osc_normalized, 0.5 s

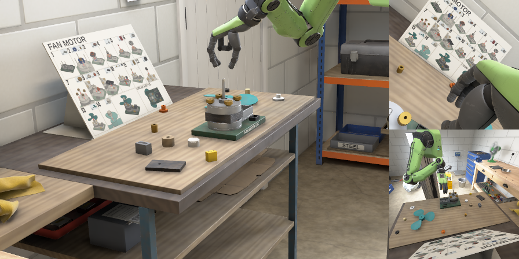R 359 -362 190, 2 -11 -99, 56 -82 10, 29, tips 15 24 124, 23 68 126, 6 68 125, -10 41 66. Base. Camera 1161 1062 491, -42 -86 -29, -89 45 -4

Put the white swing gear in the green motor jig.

[-0.011, -0.023, -0.259, 0.157, 0.003, -0.288, 0.40, 0.000, 0.000, 0.000, 0.000, 0.000, 0.000, 0.000, 0.000, 0.000, 0.000, 0.000, 0.000, 0.000, 0.000, 0.000]
